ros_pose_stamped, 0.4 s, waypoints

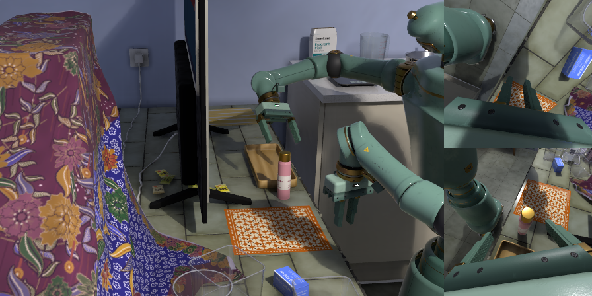R 511 -263 173, -21 69 -69, 86 47 20, 110. L 453 199 129, 2 -8 -100, 95 31 -1, 23. Base. Camera 864 1388 776, -9 -93 -35, -100 10 0
right_pose: {position: {x: 0.5112, y: -0.2629, z: 0.1729}, orientation: {x: -0.437, y: -0.809, z: -0.277, w: 0.278}}
right_gripper: {position: 0.1100}
left_pose: {position: {x: 0.4529, y: 0.1990, z: 0.1291}, orientation: {x: 0.585, y: 0.810, z: -0.028, w: 0.033}}
left_gripper: {position: 0.0232}
base: {forward: 0.0000, left: 0.0000, turn_left: 0.000}

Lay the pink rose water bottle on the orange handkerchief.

right_pose: {position: {x: 0.5178, y: -0.2684, z: 0.1326}, orientation: {x: -0.545, y: -0.683, z: -0.345, w: 0.344}}
right_gripper: {position: 0.0900}
left_pose: {position: {x: 0.4482, y: 0.1767, z: 0.1035}, orientation: {x: 0.703, y: 0.710, z: -0.031, w: 0.038}}
base: {forward: 0.0000, left: 0.0002, turn_left: 0.000}
